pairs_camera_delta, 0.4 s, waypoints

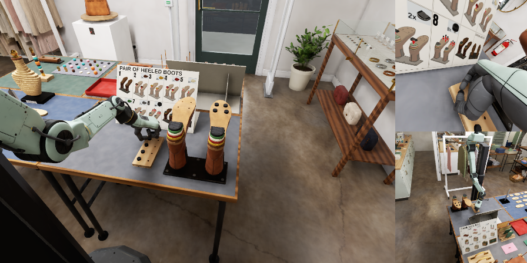R -226 34 1029, -1 76 65, 89 -28 35, 4, tips 22 37 129, 24 68 132, 8 52 80, -13 49 72. Base. Camera 714, 1 -76 -65

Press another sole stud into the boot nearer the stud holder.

position x=+0 y=-4 z=-3 grip=-4 thumb thumb_x=+1 thumb_y=+10 thumb_z=-4 index index_x=+2 index_y=-9 index_z=-5 middle middle_x=+0 middle_y=+1 middle_z=-4 ring ring_x=+0 ring_y=+1 ring_z=-4 | base forward=+0 left=+0 turn_left=+0.0
